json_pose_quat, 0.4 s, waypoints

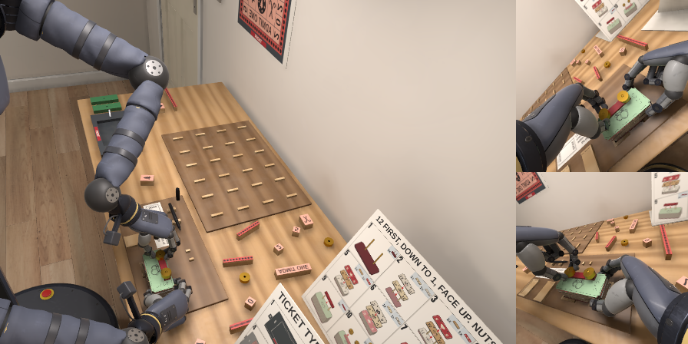R 488 -27 38, -47 67 -57, 82 58 0, 45, tips 16 15 124, 24 76 125, 6 75 125, -10 43 56, -22 42 51. L 453 43 73, 0 0 -100, -92 -40 0, 16, tips 15 -33 123, 23 -64 125, 6 -63 124, -10 -40 63, -21 -40 57. Base. Camera 730 -554 882, -8 77 -64, 98 18 10
{"right": {"position": [0.488, -0.027, 0.038], "rotation": [0.411, -0.408, -0.787, -0.211], "gripper": 0.045, "thumb": [0.016, 0.015, 0.124], "index": [0.024, 0.076, 0.125], "middle": [0.006, 0.075, 0.125], "ring": [-0.010, 0.043, 0.056], "little": [-0.022, 0.042, 0.051]}, "left": {"position": [0.453, 0.043, 0.073], "rotation": [0.001, 0.835, -0.550, 0.000], "gripper": 0.016, "thumb": [0.015, -0.033, 0.123], "index": [0.023, -0.064, 0.125], "middle": [0.006, -0.063, 0.124], "ring": [-0.010, -0.040, 0.063], "little": [-0.021, -0.040, 0.057]}, "base": [0.000, 0.000, 0.000]}

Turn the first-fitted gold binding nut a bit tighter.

{"right": {"position": [0.488, -0.027, 0.039], "gripper": 0.031, "thumb": [0.019, 0.042, 0.118], "index": [0.022, 0.063, 0.123], "middle": [0.007, 0.063, 0.122], "ring": [-0.010, 0.043, 0.055]}, "left": {"position": [0.454, 0.043, 0.073], "rotation": [0.000, 0.624, -0.781, -0.001], "gripper": 0.001, "thumb": [0.019, -0.062, 0.111], "index": [0.021, -0.048, 0.120], "middle": [0.005, -0.049, 0.119], "ring": [-0.010, -0.040, 0.059], "little": [-0.021, -0.041, 0.054]}, "base": [0.000, 0.000, 0.001]}
